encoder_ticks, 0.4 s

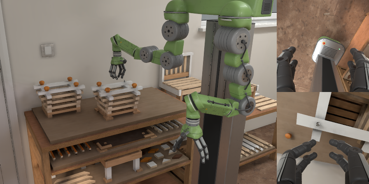R joints 76 5 75 25 131 134 40, 201 -674 230, 0 0 -100, 97 25 0, 30, tips 18 -23 147, 18 23 147, -18 24 147, -18 -23 147. L joints -2 -22 -8 139 126 139 -121, 264 190 89, 0 0 -100, 35 -94 0, 126, tips 18 74 147, 18 -74 147, -18 -74 147, -18 74 147. Torso joints 790. Base. Camera 1039 1027 770, -48 -81 -33, -86 51 1
2911,2107,2906,2328,3534,3568,2503,30,18,-23,147,18,23,147,-18,24,147,-18,-23,147,2025,1797,1953,3630,3487,3635,667,126,18,74,147,18,-74,147,-18,-74,147,-18,74,147,790,0,0,2048

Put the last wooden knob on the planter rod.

2955,2115,2909,2292,3562,3525,2288,30,18,-23,147,18,24,147,-18,24,147,-18,-23,147,2025,1797,1953,3630,3487,3634,667,126,18,74,147,18,-74,147,-18,-74,147,-18,74,147,790,0,0,2048
